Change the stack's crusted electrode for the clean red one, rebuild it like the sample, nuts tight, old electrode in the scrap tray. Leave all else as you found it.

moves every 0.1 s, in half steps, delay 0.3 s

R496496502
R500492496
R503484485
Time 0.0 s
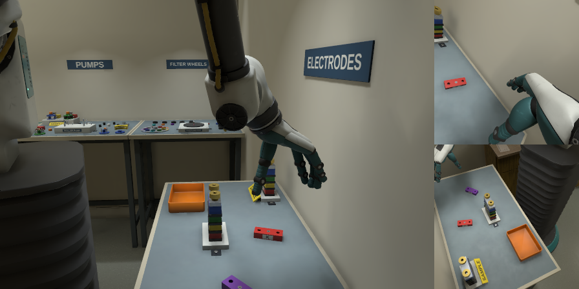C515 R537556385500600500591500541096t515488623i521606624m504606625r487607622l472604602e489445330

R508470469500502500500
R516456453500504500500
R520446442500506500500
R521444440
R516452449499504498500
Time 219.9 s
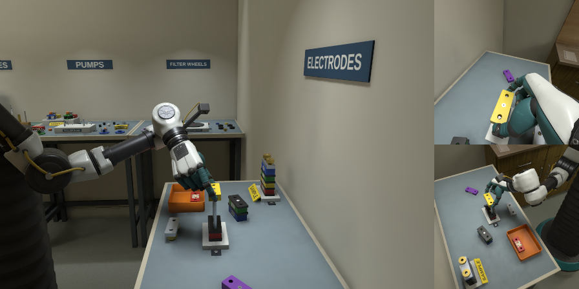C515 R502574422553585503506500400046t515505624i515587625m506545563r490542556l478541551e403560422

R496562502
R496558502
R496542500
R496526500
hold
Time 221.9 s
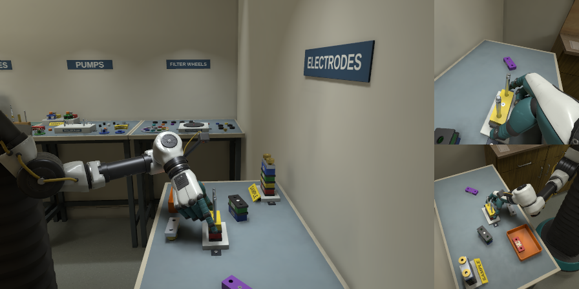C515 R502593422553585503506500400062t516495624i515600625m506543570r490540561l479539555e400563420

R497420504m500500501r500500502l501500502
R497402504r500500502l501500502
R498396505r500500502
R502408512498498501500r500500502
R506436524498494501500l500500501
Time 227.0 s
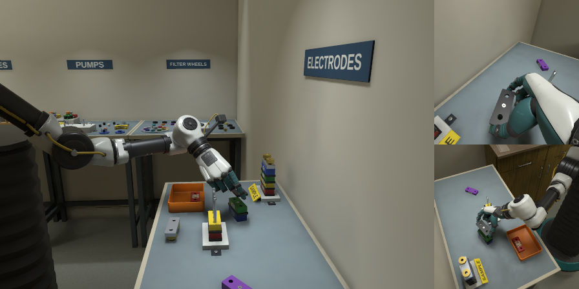C515 R517581447551584515528500404051t515501624i516591625m506544564r490541557l479541552e410552434

R451450424498520501500i500486500m500501500r500502499l500501499
R458464436498518501500
R468486451498516501500
R479506468500510500500
R486522482500506500500
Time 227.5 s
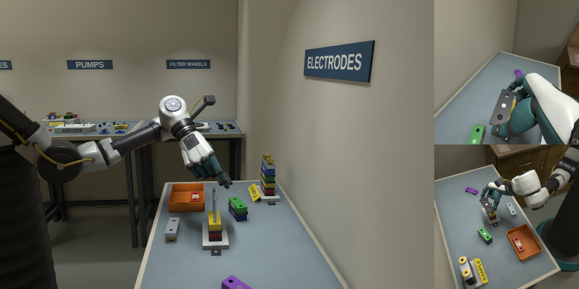C515 R507569430553584508513501401052t515501625i515591625m506545563r490542556l478541551e407557427

R494522492
hold
hold
hold
R496496502
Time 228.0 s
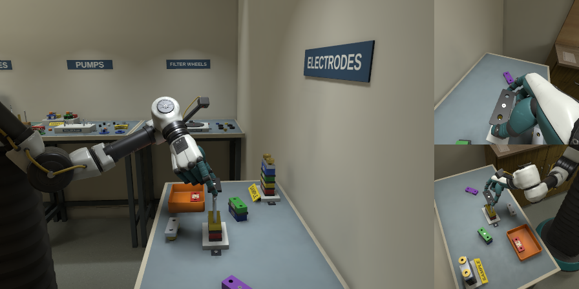C515 R502571422553585503505501400052t515501625i515591625m506545563r490543556l478542550e404560422

R496500502
R497506504
R497508504
R496508502
R498506501
R498506501
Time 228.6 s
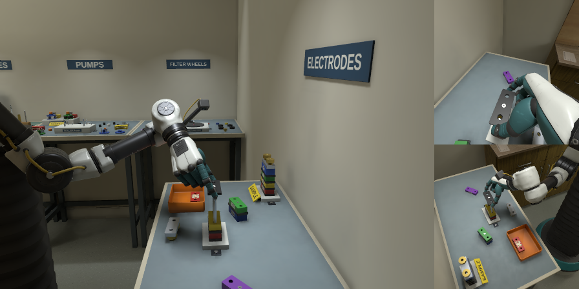C515 R502572422553585503505501400052t515501625i515591625m506545563r490543556l478542550e404560422

R498506501
R496506500
R496504500
R496502502
hold
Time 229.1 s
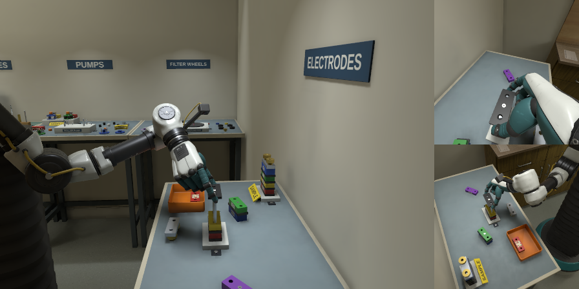C515 R502575422553585503505500400052t515501625i515591625m506545563r490543556l478542550e403560422

hold
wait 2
R498506501
R498520501
R497536499
R496548500
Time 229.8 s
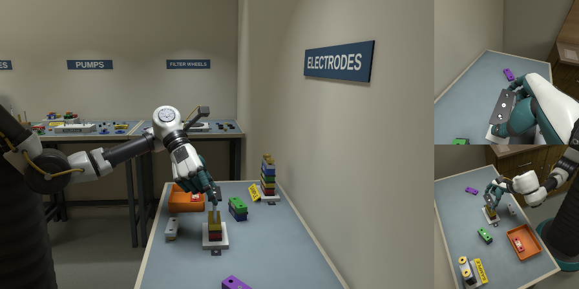C515 R502576422553585503505500400052t516502625i515591625m506545563r490543556l478542550e403561422

R496548500500500500500
R498544501
R498530501
R496518502
R496504500
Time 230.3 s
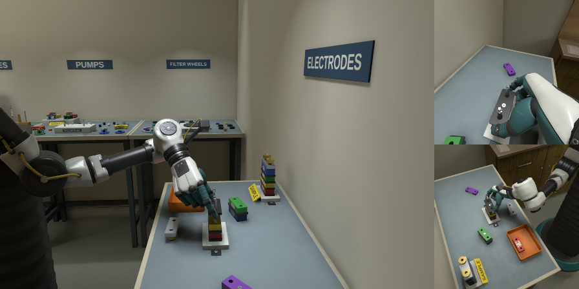C515 R502586422553585503505500400052t516502625i515591625m506545563r490543556l478542550e401562421

hold
R498496501
hold
hold
Rt500507501i500492501
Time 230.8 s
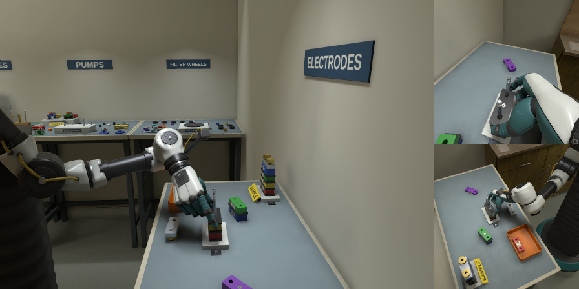C515 R502591422553585503505500400052t516502625i515591625m506545563r490543556l478542550e400562420

Rt501500500i501500500
Rt500498500i500502500
Rt500496500i500504500
Rt500494500i500507500m500499503r500499502l500499501
Rt500495500m500499506r500497503l501498505
Rt499499500i500502500r500499505l500499504
Rm500500506r500499503l501498504
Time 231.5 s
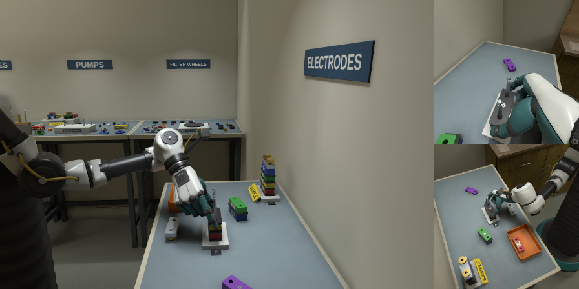C515 R502591422553585503505500400057t516498625i515595625m506545563r490543556l478542550e400562420

R497488499m500500505r500500502l501499504
R497472499t500500499m500499505r500501504l501499504
R498444501r500500504
R496416502r500500502l500500502
R497400504t500499500r500500502
